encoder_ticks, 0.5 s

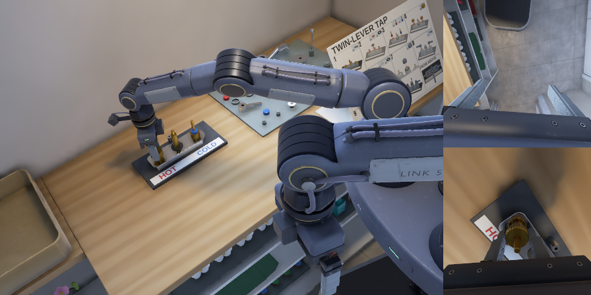R joints 20 67 -42 37 23 71 155, 581 -536 64, 0 0 -100, -26 -97 0, 38. L joints -27 17 -3 85 -17 87 27, 427 127 382, 0 0 -100, 0 100 0, 110. Torso joints 571. Base. Camera 591 428 974, -15 -69 -71, -93 35 -14
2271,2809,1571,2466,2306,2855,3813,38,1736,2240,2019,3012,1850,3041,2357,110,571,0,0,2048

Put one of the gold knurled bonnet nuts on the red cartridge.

2272,2813,1571,2462,2307,2857,3823,53,1736,2240,2019,3012,1850,3041,2357,110,571,0,0,2048
